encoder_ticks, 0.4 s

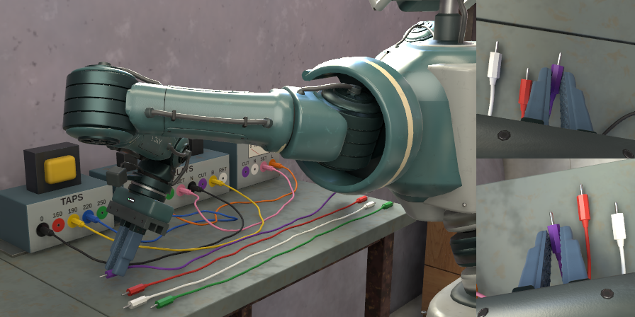R joints 107 41 -125 119 -101 91 -19, 394 -273 820, 6 -49 -87, -100 -9 -1, 12. L joints 107 58 -125 120 -109 93 -31, 388 357 823, 4 50 -87, 100 -7 0, 11. Torso joints 303. Base. Camera -443 943 1253, 67 -70 -24, -72 -69 0
3262,2519,623,3396,897,3080,1830,12,3265,2708,623,3415,806,3103,1692,11,303,0,0,2048

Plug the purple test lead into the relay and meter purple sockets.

3320,2513,652,3418,871,3069,1629,0,3297,2574,680,3428,839,3100,1594,0,303,0,0,2048
